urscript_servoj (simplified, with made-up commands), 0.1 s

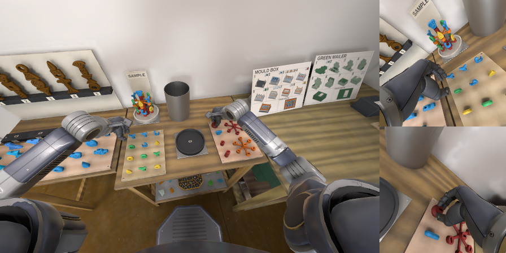R joints 45 50 -73 92 31 -71 29, 567 -175 40, 1 0 -100, 99 13 1, 14, tips 15 29 124, 24 59 125, 7 58 126, -10 41 65, -22 39 59. L joints 75 71 -89 119 46 -76 50, 455 278 112, 0 -1 -100, -99 -13 1, 25, tips 15 -27 125, 24 -67 126, 6 -67 126, -10 -40 67, -21 -39 59. Torso joints 640. Base. Head -3 52. Camera 109 -3 595, 62 -3 -79, -5 -100 0
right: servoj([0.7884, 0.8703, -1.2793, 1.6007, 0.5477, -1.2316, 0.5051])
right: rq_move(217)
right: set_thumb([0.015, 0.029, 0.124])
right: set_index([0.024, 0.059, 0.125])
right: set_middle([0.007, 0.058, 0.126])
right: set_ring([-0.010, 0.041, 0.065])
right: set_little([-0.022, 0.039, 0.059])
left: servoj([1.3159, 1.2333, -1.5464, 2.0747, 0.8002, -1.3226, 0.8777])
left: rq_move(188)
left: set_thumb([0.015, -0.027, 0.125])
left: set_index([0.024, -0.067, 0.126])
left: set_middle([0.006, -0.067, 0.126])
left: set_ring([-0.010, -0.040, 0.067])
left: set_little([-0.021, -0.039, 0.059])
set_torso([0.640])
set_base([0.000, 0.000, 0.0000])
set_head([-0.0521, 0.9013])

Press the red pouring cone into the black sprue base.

right: servoj([0.7862, 0.8740, -1.2760, 1.6038, 0.5554, -1.2426, 0.5058])
right: rq_move(255)
right: set_thumb([0.016, 0.043, 0.120])
right: set_index([0.023, 0.054, 0.123])
right: set_middle([0.006, 0.049, 0.122])
right: set_ring([-0.010, 0.040, 0.062])
right: set_little([-0.020, 0.040, 0.056])
left: rq_move(187)
left: set_thumb([0.015, -0.026, 0.125])
left: set_middle([0.007, -0.067, 0.125])
